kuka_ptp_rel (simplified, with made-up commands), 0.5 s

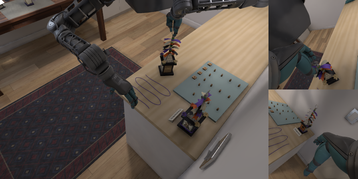R joints -24 56 23 122 76 -68 -26, 412 -385 1016, 1 0 -100, 78 63 0, 96, tips 15 -12 123, 21 106 124, 4 106 125, -13 107 122. L joints 89 12 -94 122 123 -91 -90, 190 8 1099, 5 5 -100, 93 -35 3, 31, tips 15 -24 124, 24 -70 125, 7 -70 125, -10 -40 66. Torso joints 447. Base. Camera 815 -533 1612, -55 28 -79, 43 90 1

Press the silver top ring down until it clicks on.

L: PTP_REL {A1 2.80, A2 0.05, A3 2.99, A4 0.36, A5 4.13, A6 -1.15, A7 1.08}
L: GRIP(30.7)
